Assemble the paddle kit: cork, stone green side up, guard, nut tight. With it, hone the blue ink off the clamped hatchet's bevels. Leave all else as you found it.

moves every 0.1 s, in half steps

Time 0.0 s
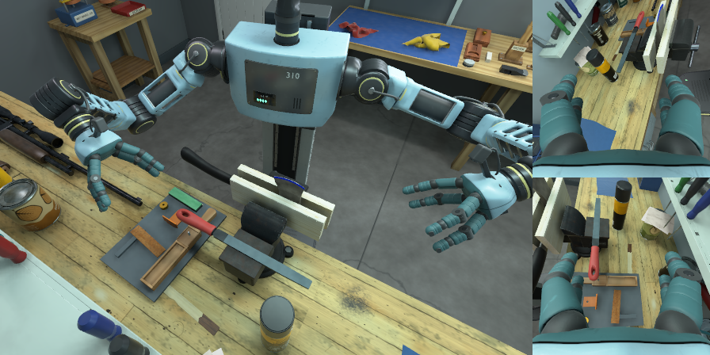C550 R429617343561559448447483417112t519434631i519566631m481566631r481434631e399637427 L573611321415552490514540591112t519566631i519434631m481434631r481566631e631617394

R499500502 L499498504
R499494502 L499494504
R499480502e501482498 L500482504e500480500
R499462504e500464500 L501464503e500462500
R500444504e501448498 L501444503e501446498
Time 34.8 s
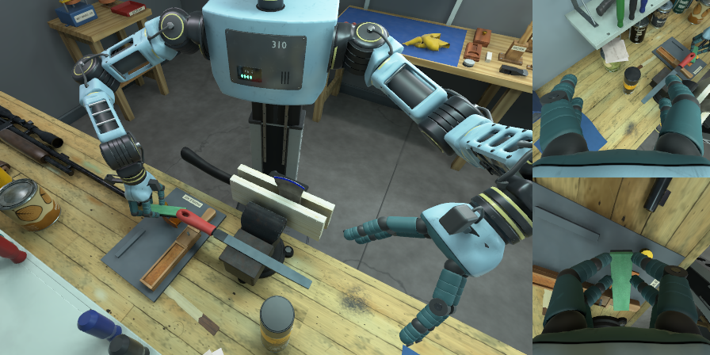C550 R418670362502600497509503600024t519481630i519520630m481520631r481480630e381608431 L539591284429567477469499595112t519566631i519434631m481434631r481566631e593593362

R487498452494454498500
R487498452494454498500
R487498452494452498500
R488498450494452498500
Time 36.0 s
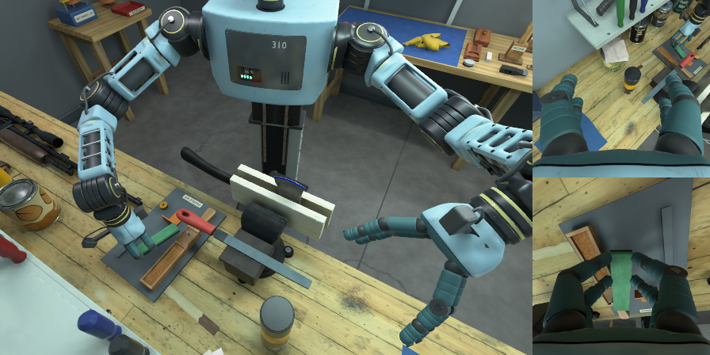C550 R421670332510599496433510573024t519481630i519520630m481520631r481480630e393612408 L539591284429567477469499595112t519566631i519434631m481434631r481566631e593593362

R538496431496456499500
R536498437496460500500
R527512455496470500500
R517526474
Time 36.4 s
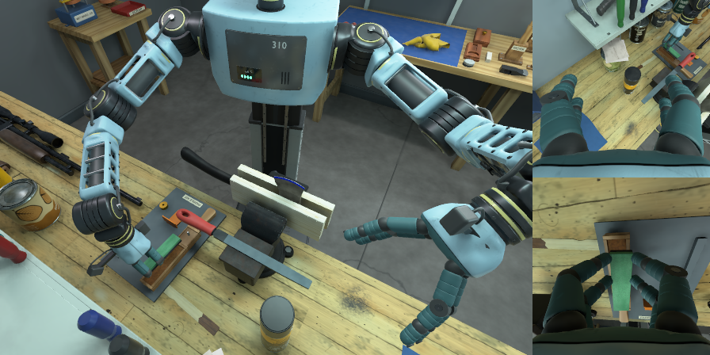C550 R427670321511599496417511555024t519481630i519520630m481520631r481480630e402611398 L539591284429567477469499595112t519566631i519434631m481434631r481566631e593593362

R506524491498492499500
hold
hold
hold
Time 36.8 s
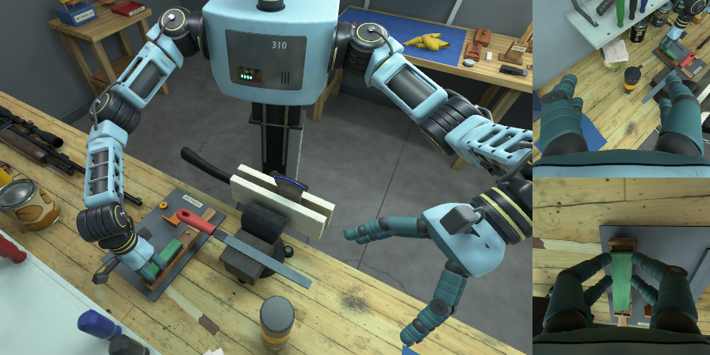C550 R427674319512599496415512552024t519481630i519520630m481520631r481480630e404612396 L539591284429567477469499595112t519566631i519434631m481434631r481566631e593593362

hold
hold
R499498502
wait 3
R499504502501500498500
R498510499501498496500
R498512499
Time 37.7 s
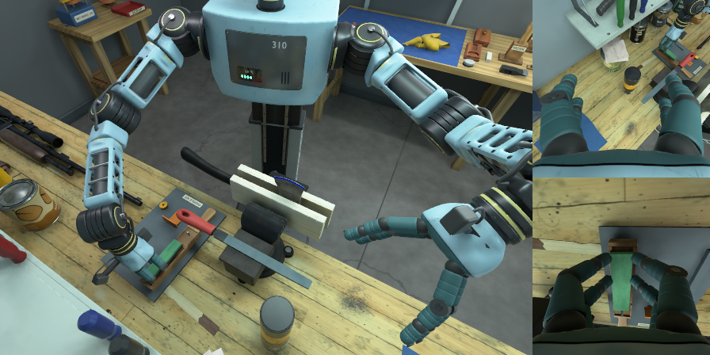C550 R427674319512599496415512552024t519481630i519520630m481520631r481480630e404612396 L539591284429567477469499595112t519566631i519434631m481434631r481566631e593593362

R497510501
R499506504
R497504503
R497500503
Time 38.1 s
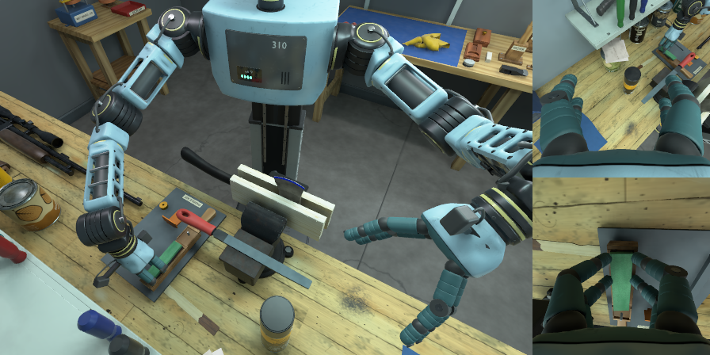C550 R427676319513599497415513551023t519481630i519520630m481520631r481480630e405613396 L539591284429567477469499595112t519566631i519434631m481434631r481566631e593593362

R497500503502500501500
R500500500505500509500
R503502499509500516500
R506504500509500521500
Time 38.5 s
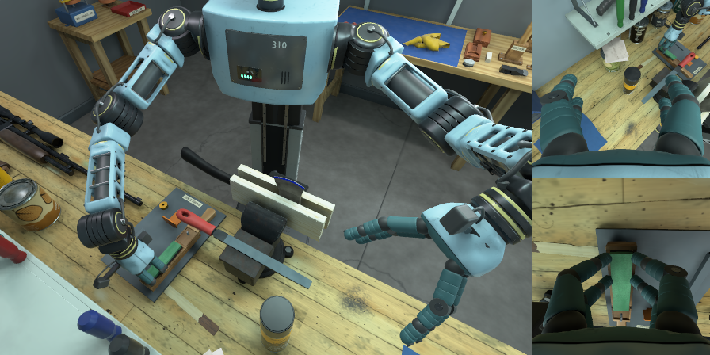C550 R427676319509600499415508552024t519481630i519520630m481520631r481480630e407612394 L539591284429567477469499595112t519566631i519434631m481434631r481566631e593593362

R506504500507500520500
R504502501503500514500
hold
hold
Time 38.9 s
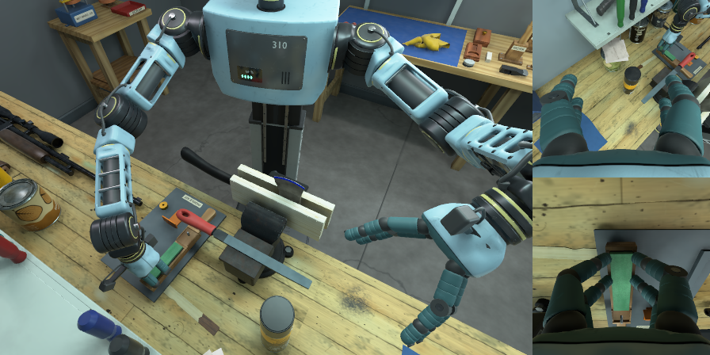C550 R427677318500600502415499552023t519481630i519520630m481520631r481480630e410611392 L539591284429567477469499595112t519566631i519434631m481434631r481566631e593593362

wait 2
Rt500517494i500469485
hold
Ri500471486m500470486r500529487
Rt500508498i500485495m500485495r500514495
Rt500499500i500501500m500501500r500499500
Rt500498500i500502500m500502500r500498500
Rt500496500i500504500m500504500r500496500
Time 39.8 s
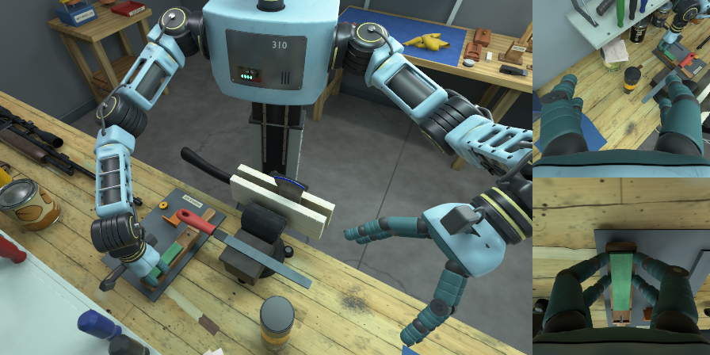C550 R427677318500600502415499552028t519478630i519523631m481522631r481478631e410611392 L539591284429567477469499595112t519566631i519434631m481434631r481566631e593593362

Ri500503500
hold
Rt500498500i500502500m500503500r500498500
R500498504i500502500r500498500
R511494522498500499500t500498500
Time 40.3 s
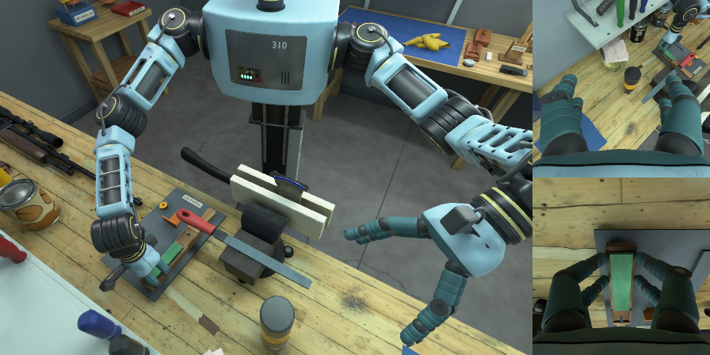C550 R427677319500600502415499552035t519475630i519526631m481526631r481474631e410611392 L539591284429567477469499595112t519566631i519434631m481434631r481566631e593593362

R527486550496500499500t500500501i500500501m500499500r500500501
R531480558494500498500t500502500i500495499m500495499r500504499
R521478545t500511498i500482495m500481495r500518495
R510484523t500504499i500493498m500493498r500507498
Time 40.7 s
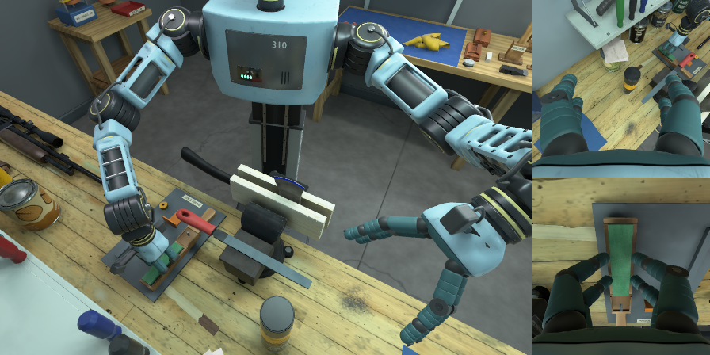C550 R432674326500600499415501552021t519480630i519517629m481517629r481483629e403613397 L539591285429567477469499595112t519566631i519434631m481434631r481566631e593593362

Rt500512496i500482494m500483494r500518494
Rt500496502i500508503m500508503r500492503
Rt500497502i500506503m500506503r500494503
Rt500499503i500503504m500503504r500497504
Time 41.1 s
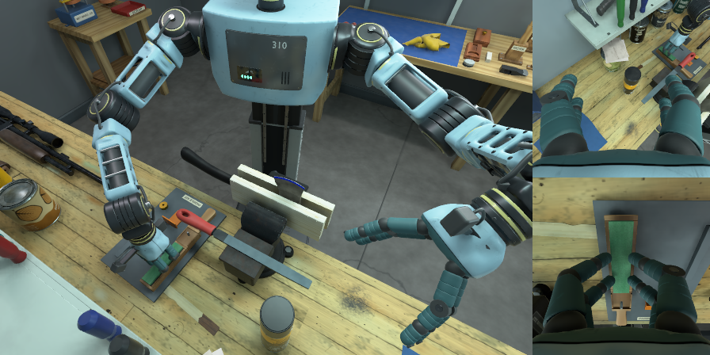C550 R432674326501600499415501552022t519480631i519518630m481518630r481482630e403612398 L539591284429567477469499595112t519566631i519434631m481434631r481566631e593593362

Ri500498501r500502501
Rt500505500
Rt500506500i500495500m500495500r500505500
R499498502t500506500m500495500
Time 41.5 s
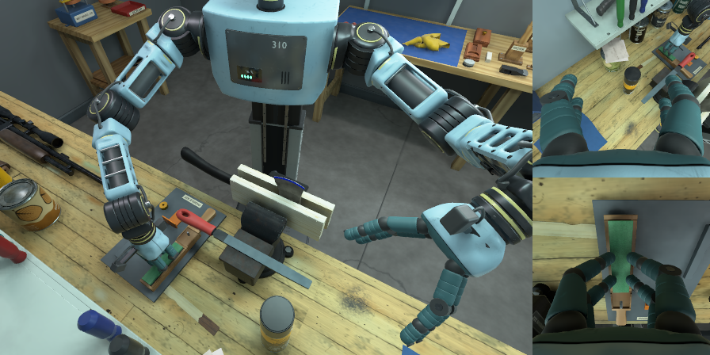C550 R432674326501600499415501552012t519486631i519514631m481514631r481486631e403612398 L539591284429567477469499595112t519566631i519434631m481434631r481566631e593593362

Rt500505500i500496500r500504500
Rt500504498i500495498m500494498r500505498
Rt500509496i500486494m500486494r500514494
R499502504t500504499i500495499m500495498r500504499
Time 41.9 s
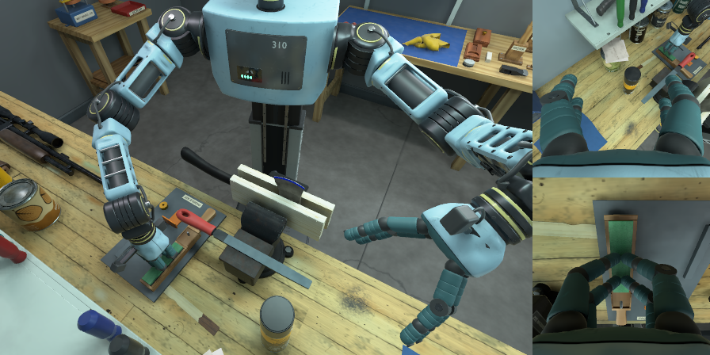C550 R432673326501600499415501552000t519493629i519506629m481506629r481493629e403612398 L539591284429567477469499595112t519566631i519434631m481434631r481566631e593593362

R499506502t500506498i500492497m500491496r500508497
R499512502t500504499i500495498m500494497r500505498
R499514502t500497502i500504502m500504502r500497502
R499514502t500496502
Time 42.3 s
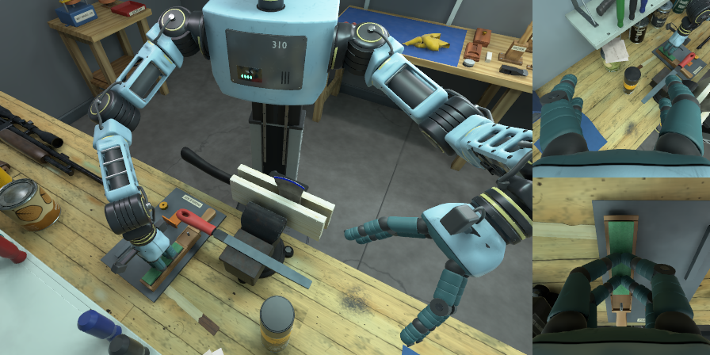C550 R432674326501600499415501552000t519494630i519507630m481506630r481493630e403613398 L539591285429567477469499595112t519566631i519434631m481434631r481566631e593593362

R499516504
R499520504
R499522504t500495502m500504502r500497502
R499526504t500494502i500504502m500505502r500496502
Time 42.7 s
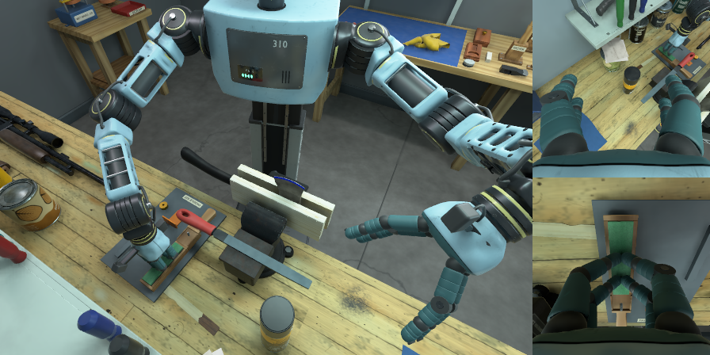C550 R432675326501600499415501552000t519493630i519507630m481507630r481493630e403613398 L539591285429567477469499595112t519566631i519434631m481434631r481566631e592592362

Rm500506502
R499526502t500493502i500505502r500495502
Rt500493503i500506503m500507503r500494503
R497520503t500492503m500508503
